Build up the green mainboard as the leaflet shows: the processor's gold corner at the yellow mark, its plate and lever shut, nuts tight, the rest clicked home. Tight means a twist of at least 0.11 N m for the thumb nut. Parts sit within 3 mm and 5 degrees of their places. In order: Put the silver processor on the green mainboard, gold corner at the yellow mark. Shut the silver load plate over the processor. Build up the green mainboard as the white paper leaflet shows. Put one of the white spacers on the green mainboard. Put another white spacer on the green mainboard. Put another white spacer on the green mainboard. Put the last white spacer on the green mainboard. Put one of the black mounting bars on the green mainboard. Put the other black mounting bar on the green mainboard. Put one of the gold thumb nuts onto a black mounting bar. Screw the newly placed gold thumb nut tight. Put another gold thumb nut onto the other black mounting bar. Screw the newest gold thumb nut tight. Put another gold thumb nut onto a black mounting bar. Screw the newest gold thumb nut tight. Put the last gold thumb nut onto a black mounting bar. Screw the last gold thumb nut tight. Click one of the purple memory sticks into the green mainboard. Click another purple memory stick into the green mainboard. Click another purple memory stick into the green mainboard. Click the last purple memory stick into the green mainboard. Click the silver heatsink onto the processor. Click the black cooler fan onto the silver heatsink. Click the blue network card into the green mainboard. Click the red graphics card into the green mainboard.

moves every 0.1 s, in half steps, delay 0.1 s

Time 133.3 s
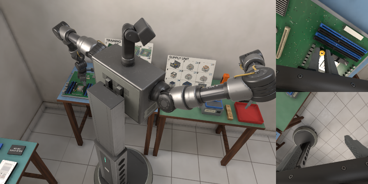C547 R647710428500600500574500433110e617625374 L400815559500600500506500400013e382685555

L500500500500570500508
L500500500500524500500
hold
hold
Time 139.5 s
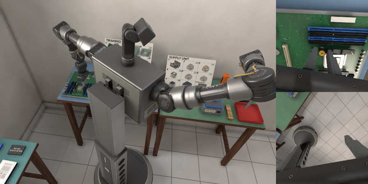C547 R647710428500600500574500433110e617625374 L400815559500600500466500406022e382685556

L500498500500492500500
L500498500500450500500
L500500500500406500500
L500500500500388500500
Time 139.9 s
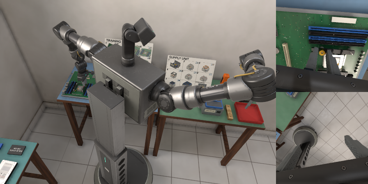C547 R647710428500600500574500433110e617625374 L400815559500600500480500402021e382685556

L500500500500382500500
L500500500500382500500
L500500500500382500500
L500500500502382501500
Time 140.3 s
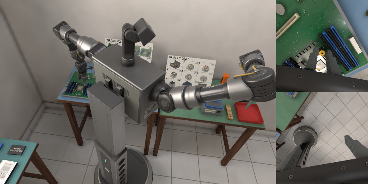C547 R647710428500600500574500433110e617625374 L400815559500600500562500422021e382685556

L500500500502384501500
L501500498500382500500
L500500500500384500500
L500500500500382500500
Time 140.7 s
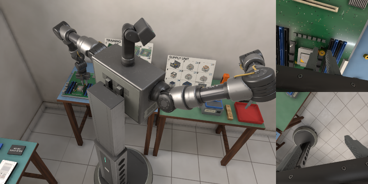C547 R647710428500600500574500433110e617625374 L401815559500600500600500499021e382685556

L500500500500384500500
L500500500500384500500
L500500500500384500500
L500500500500384500500
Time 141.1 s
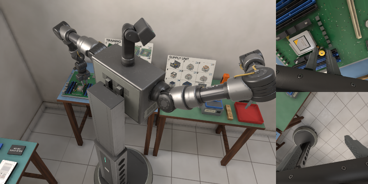C547 R647710428500600500574500433110e617625374 L401815559500600500563500577021e382685556

L500500500500382500500
Re500500500 L500500500500380500500e494502494
L500500500500380500500
L502498501500378500500
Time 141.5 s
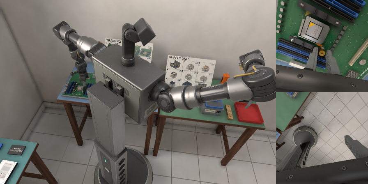C547 R647710428500600500574500433110e617625374 L400815559500600500482500598021e382685556

L497500496497380501500
L500500500500382500500
L500500500500390500479
L500498500500434500500
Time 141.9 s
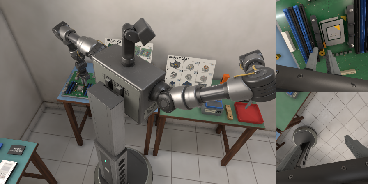C547 R647710428500600500574500433110e617625374 L400815559500600500411500546021e382685555

L500500500500476500500
hold
hold
hold
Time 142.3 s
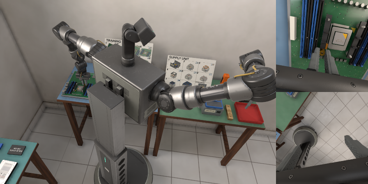C547 R647710428500600500574500433110e617625374 L400815559500600500401500517014e382685555

L500500500500548500500
L500500500500594500500
L500500500500608500500
L500500500500608500500
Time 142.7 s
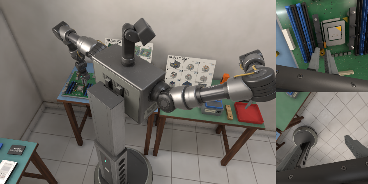C547 R647710428500600500574500433110e617625374 L400815559500600500419500558014e382685555

L500500500500610500500
L500500500500612500500
L500500500500612500500
L500500500498610499500
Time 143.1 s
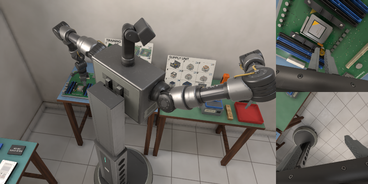C547 R647710428500600500574500433110e617625374 L400815559500600500489500599014e382685555

L500500500498610499500
L500500500500610500500
L500500500500610500500
L500500500500610500500
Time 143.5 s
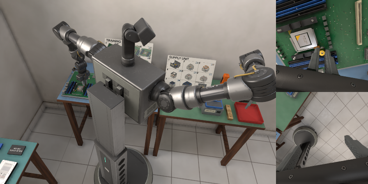C547 R647710428500600500574500433110e617625374 L400815559500600500566500575014e382685556

L500500500500610500500
L500500500500610500500
L500500500500598500500
L500500500500584500500
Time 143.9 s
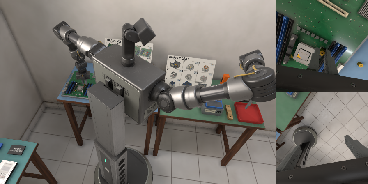C547 R647710428500600500574500433110e617625374 L400815559500600500600500503014e382685556

L500500500500570500500
L500500500500558500500
L500500500500546500500
L500500500500538500500
